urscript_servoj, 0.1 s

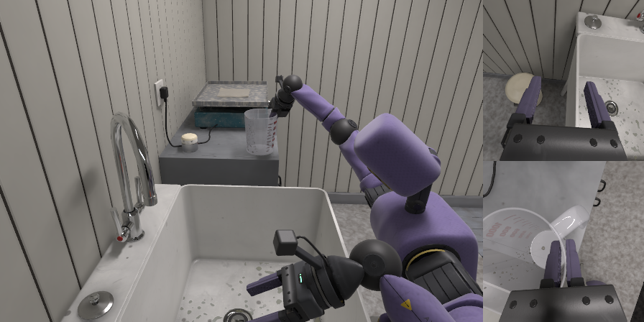R joints -18 120 58 45 69 -92 39, 370 -553 489, 29 -56 -78, -92 -38 -7, 6. L joints 152 80 -100 124 77 -74 46, 420 260 462, 87 0 -50, 0 -100 0, 55. Torso joints 164. Camera 417 586 853, 6 -90 -43, -100 -6 -1
servoj([-0.3114, 2.0907, 1.0156, 0.7825, 1.2035, -1.6070, 0.6745]) # right
rq_move(231) # right
servoj([2.6569, 1.3976, -1.7415, 2.1556, 1.3402, -1.2913, 0.7947]) # left
rq_move(49) # left
set_torso([0.164])

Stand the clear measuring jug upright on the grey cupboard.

servoj([-0.3002, 2.0255, 1.0053, 0.8904, 1.1876, -1.6059, 0.7278]) # right
rq_move(255) # right
servoj([2.6565, 1.3972, -1.7418, 2.1555, 1.3394, -1.2911, 0.7951]) # left
